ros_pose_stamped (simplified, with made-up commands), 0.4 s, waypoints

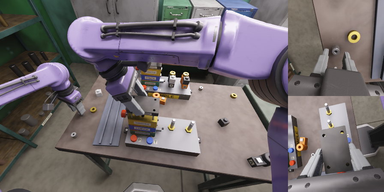R 368 37 217, -2 -46 -89, -100 6 -1, 61. L 437 345 47, 0 0 -100, -34 -94 0, 36. Base. Camera 129 7 516, 67 5 -74, 8 -100 0
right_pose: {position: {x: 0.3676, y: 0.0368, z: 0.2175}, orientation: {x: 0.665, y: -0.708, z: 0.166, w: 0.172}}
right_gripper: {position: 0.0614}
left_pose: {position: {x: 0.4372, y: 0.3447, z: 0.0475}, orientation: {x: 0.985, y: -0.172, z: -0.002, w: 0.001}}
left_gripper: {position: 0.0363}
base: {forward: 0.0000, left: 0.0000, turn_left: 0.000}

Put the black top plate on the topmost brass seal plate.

right_pose: {position: {x: 0.3679, y: 0.0374, z: 0.2116}, orientation: {x: 0.664, y: -0.708, z: 0.167, w: 0.172}}
right_gripper: {position: 0.0512}
left_pose: {position: {x: 0.4372, y: 0.3450, z: 0.0471}, orientation: {x: 0.985, y: -0.173, z: -0.002, w: 0.001}}
